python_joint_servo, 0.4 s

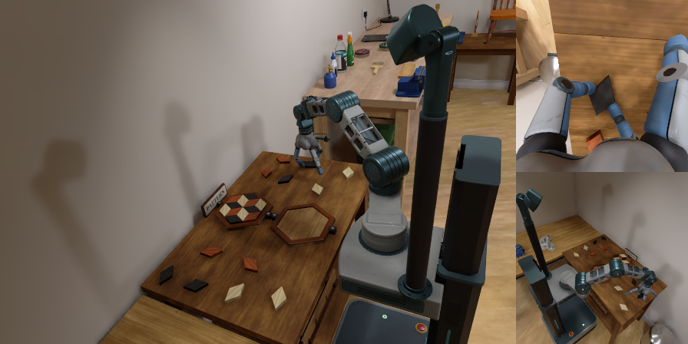R joints 78 -44 48 71 0 61 -82, 498 -437 23, 0 0 -100, 67 74 0, 39, tips 0 -28 158, 120 0 141, 0 30 158, -120 0 141. Torso joints 550. Base. Camera -120 911 968, 47 -70 -54, -87 -47 -16
arm.servo_j([1.362, -0.763, 0.836, 1.235, 0.000, 1.068, -1.437])
arm.gripper.move(0.039)
arm.move_thumb(0.000, -0.028, 0.158)
arm.move_index(0.120, 0.000, 0.141)
arm.move_middle(0.000, 0.030, 0.158)
arm.move_ring(-0.120, 0.000, 0.141)
torso.move(0.550)
base.move(0.000, 0.000, 0.000)

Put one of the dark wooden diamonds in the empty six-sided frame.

arm.servo_j([1.403, -0.867, 0.687, 1.393, -0.007, 1.056, -1.383])
arm.gripper.move(0.024)
arm.move_thumb(0.000, -0.024, 0.156)
arm.move_index(0.113, 0.000, 0.147)
arm.move_middle(0.000, 0.023, 0.156)
arm.move_ring(-0.113, 0.000, 0.147)
